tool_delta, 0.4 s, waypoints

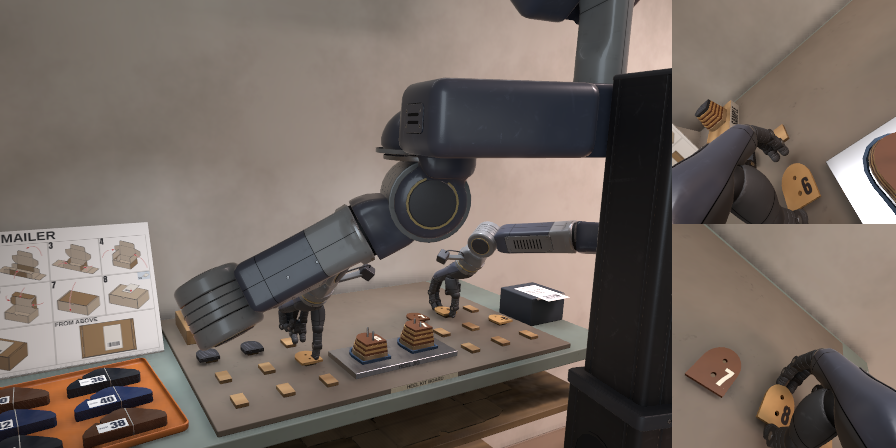R 286 464 1337, -1 100 2, -46 -2 89, 44, tips 15 16 124, 24 75 125, 6 75 125, -10 40 63, -21 39 57. L -53 446 1049, -1 100 2, 47 2 -88, 67, tips 15 -6 124, 24 -88 125, 6 -88 125, -10 -40 66, -21 -40 59. Base. Camera 497, 0 18 98, 100 -1 0

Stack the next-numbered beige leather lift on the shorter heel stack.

R521482450500500500485t501522496i499488498m501488497r500500495l500501497 L500500500500500500501t500500500i500500500m500500500r500500500l499500499 B500500500
